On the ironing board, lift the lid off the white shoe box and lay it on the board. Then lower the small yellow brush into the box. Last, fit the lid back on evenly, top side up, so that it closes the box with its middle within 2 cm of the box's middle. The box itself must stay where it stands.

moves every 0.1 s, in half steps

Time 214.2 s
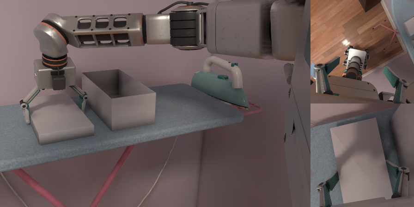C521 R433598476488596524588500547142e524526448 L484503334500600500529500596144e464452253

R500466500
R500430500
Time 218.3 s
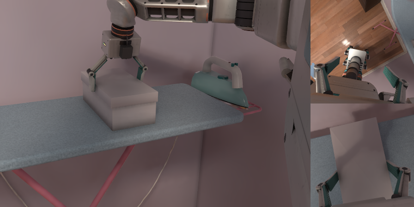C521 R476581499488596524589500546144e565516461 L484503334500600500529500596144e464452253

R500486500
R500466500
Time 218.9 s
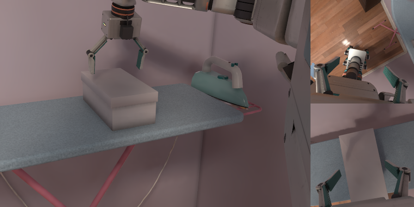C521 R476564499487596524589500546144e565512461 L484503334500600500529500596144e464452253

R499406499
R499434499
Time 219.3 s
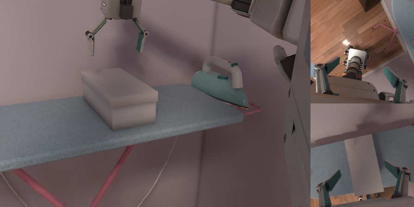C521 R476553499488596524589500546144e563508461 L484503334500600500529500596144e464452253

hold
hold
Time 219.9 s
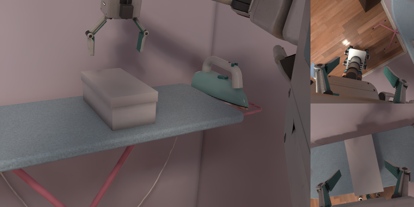C521 R476553499488596524589500546144e563508461 L484503334500600500529500596144e464452253

hold
hold
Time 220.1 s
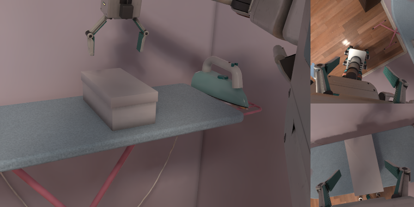C521 R476553499488596524589500546144e563508461 L484503334500600500529500596144e464452253

done
